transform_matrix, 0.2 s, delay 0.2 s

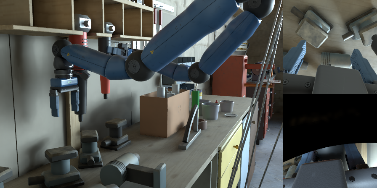R 713 -89 482, 38 91 18, 92 -39 0, 54. L 684 215 258, 0 0 -100, 0 -100 0, 94. Camera -49 1017 475, 46 -88 -15, -89 -46 0
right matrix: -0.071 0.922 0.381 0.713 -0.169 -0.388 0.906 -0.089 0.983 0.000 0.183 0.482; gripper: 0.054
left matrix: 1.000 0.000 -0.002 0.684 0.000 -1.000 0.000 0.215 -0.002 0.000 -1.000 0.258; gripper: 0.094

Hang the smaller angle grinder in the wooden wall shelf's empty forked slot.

right matrix: -0.071 0.922 0.381 0.711 -0.169 -0.387 0.906 -0.089 0.983 0.000 0.183 0.484; gripper: 0.080
left matrix: 1.000 0.000 0.000 0.683 0.000 -1.000 0.000 0.215 0.000 0.000 -1.000 0.259
